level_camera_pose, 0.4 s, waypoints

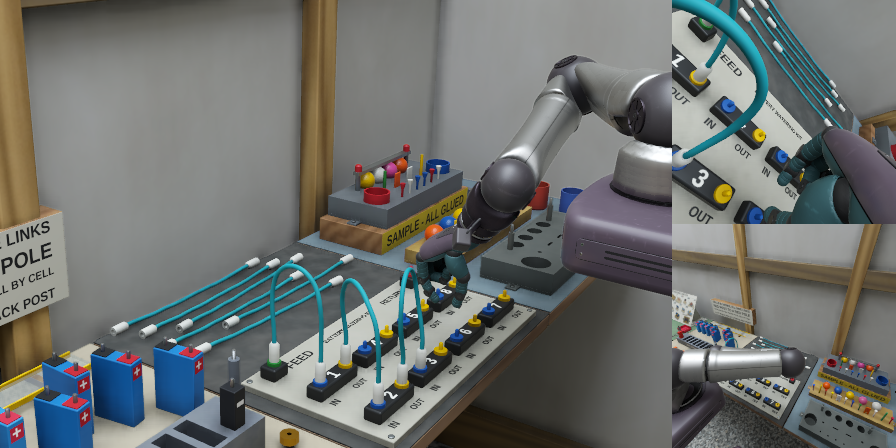R 191 595 1285, 18 98 13, -83 8 56, 12, tips 15 28 125, 15 66 125, 6 43 74, -10 40 66, -22 40 58. Base. Camera 714, 1 35 94, 100 -3 0
R548649571518598513417508556012t500500500i500500500m500500500r500500500l500500500 B500500500

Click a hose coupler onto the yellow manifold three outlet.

R546649598531592524418514556012t500501499l501499502
